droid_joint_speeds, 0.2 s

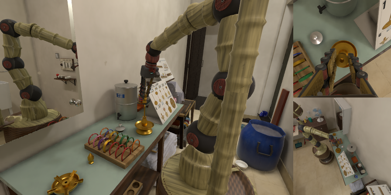R joints 33 -19 17 113 1 52 -1, 407 -236 260, 25 -14 -96, -53 -85 -1, 24. Torso joints 30. Base. Camera 8 547 501, 42 -86 -29, -89 -45 2

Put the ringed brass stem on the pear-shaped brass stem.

[-0.04, 0.03, 0.02, 0.00, -0.08, -0.02, 0.07, 0.88, 0.000, 0.000, 0.000, 0.00]
